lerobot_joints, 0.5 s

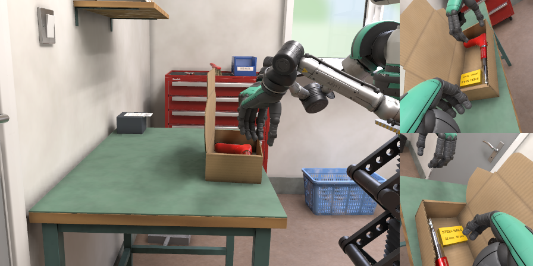R joints 44 31 -38 113 48 -72 11, 504 -24 922, 5 18 -98, 75 65 15, 66, tips 15 6 124, 23 87 125, 6 87 125, -10 40 66, -22 39 59. L joints 48 46 -22 93 83 -90 -44, 522 244 936, 0 1 -100, -34 94 1, 40, tips 15 -19 124, 21 -74 125, 5 -74 125, -12 -75 122, -28 -77 109. Torso joints 235. Base. Camera 695 1147 1152, -2 -97 -22, -100 1 2
{"right_j1.pos": 44.2, "right_j2.pos": 30.6, "right_j3.pos": -37.7, "right_j4.pos": 113.2, "right_j5.pos": 48.5, "right_j6.pos": -72.3, "right_j7.pos": 11.5, "right_grip.pos": 69, "right_thumb_x.pos": 14.7, "right_thumb_y.pos": 6.0, "right_thumb_z.pos": 124.1, "right_index_x.pos": 23.4, "right_index_y.pos": 87.3, "right_index_z.pos": 125.3, "right_middle_x.pos": 6.4, "right_middle_y.pos": 87.0, "right_middle_z.pos": 124.9, "right_ring_x.pos": -10.1, "right_ring_y.pos": 40.2, "right_ring_z.pos": 65.7, "right_little_x.pos": -21.7, "right_little_y.pos": 39.5, "right_little_z.pos": 59.1, "left_j1.pos": 48.1, "left_j2.pos": 45.7, "left_j3.pos": -22.1, "left_j4.pos": 93.0, "left_j5.pos": 83.1, "left_j6.pos": -90.0, "left_j7.pos": -44.5, "left_grip.pos": 42, "left_thumb_x.pos": 15.5, "left_thumb_y.pos": -18.9, "left_thumb_z.pos": 124.4, "left_index_x.pos": 21.4, "left_index_y.pos": -74.0, "left_index_z.pos": 125.1, "left_middle_x.pos": 4.5, "left_middle_y.pos": -73.8, "left_middle_z.pos": 125.2, "left_ring_x.pos": -12.4, "left_ring_y.pos": -74.7, "left_ring_z.pos": 121.7, "left_little_x.pos": -28.0, "left_little_y.pos": -76.8, "left_little_z.pos": 109.1, "t1.pos": 234.8, "forward.pos": 0.0, "left.pos": 0.0, "turn_left.pos": 0.0}

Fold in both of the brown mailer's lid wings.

{"right_j1.pos": 44.1, "right_j2.pos": 30.8, "right_j3.pos": -37.5, "right_j4.pos": 113.1, "right_j5.pos": 48.8, "right_j6.pos": -72.2, "right_j7.pos": 11.2, "right_grip.pos": 69, "right_thumb_x.pos": 14.8, "right_thumb_y.pos": 5.4, "right_thumb_z.pos": 124.2, "right_index_x.pos": 23.4, "right_index_y.pos": 87.4, "right_index_z.pos": 125.3, "right_middle_x.pos": 6.4, "right_middle_y.pos": 86.9, "right_middle_z.pos": 124.8, "right_ring_x.pos": -10.1, "right_ring_y.pos": 40.2, "right_ring_z.pos": 65.4, "right_little_x.pos": -21.4, "right_little_y.pos": 39.5, "right_little_z.pos": 58.8, "left_j1.pos": 48.3, "left_j2.pos": 45.5, "left_j3.pos": -22.3, "left_j4.pos": 93.0, "left_j5.pos": 82.9, "left_j6.pos": -90.0, "left_j7.pos": -44.3, "left_grip.pos": 42, "left_thumb_x.pos": 15.5, "left_thumb_y.pos": -18.3, "left_thumb_z.pos": 123.7, "left_index_x.pos": 21.5, "left_index_y.pos": -73.3, "left_index_z.pos": 125.0, "left_middle_x.pos": 4.6, "left_middle_y.pos": -73.0, "left_middle_z.pos": 125.1, "left_ring_x.pos": -12.4, "left_ring_y.pos": -74.1, "left_ring_z.pos": 121.8, "left_little_x.pos": -27.9, "left_little_y.pos": -76.8, "left_little_z.pos": 109.1, "t1.pos": 234.8, "forward.pos": -13.4, "left.pos": 52.2, "turn_left.pos": -7.1}
